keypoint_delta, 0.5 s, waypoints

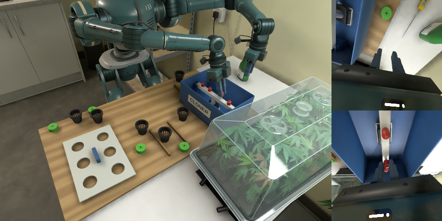R 246 545 697, 26 94 -23, 66 0 75, 15. L 387 517 815, 0 100 2, 67 -2 75, 28. Base. Camera 681, 1 68 73, 100 -1 0

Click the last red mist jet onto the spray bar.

R499512500511500511491500489 L500500500 B500500500
